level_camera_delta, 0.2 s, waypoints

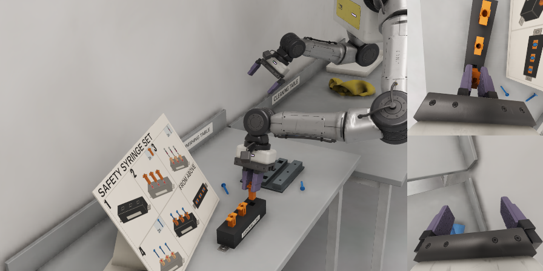R 181 686 1879, -66 74 -7, -64 -52 56, 94. L 90 735 1218, -17 95 -26, -85 0 53, 15. Base. Camera 837, -2 43 90, 100 5 0

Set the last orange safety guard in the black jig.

R500501500 L498506498500500500495 B500500500
